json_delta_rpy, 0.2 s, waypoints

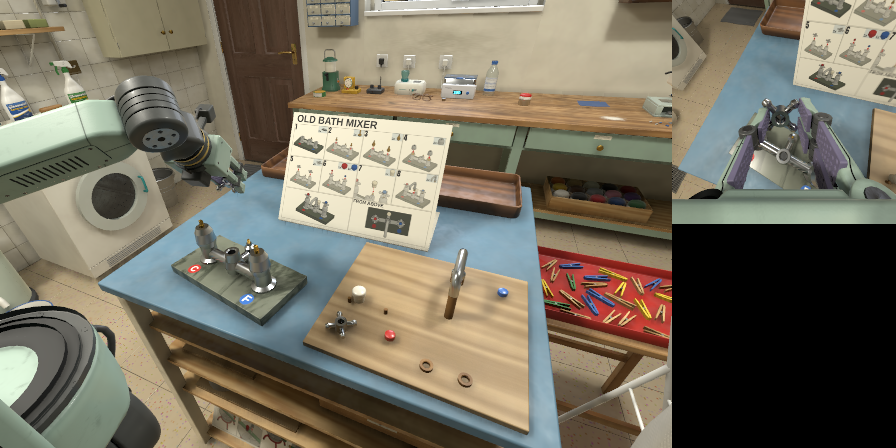R 668 182 228, 67 25 -70, 29 -95 -6, 36. Base. Camera 216 -256 508, 76 35 -56, 40 -92 -4

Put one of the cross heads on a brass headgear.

{"arm": {"position": {"x": -9.5, "y": 40.1, "z": -12.0}, "rotation": {"roll": -5.0, "pitch": 12.1, "yaw": 4.5}, "grip": 0.00}, "base": {"forward": 0.1, "left": 0.1, "turn_left": 0.0}}
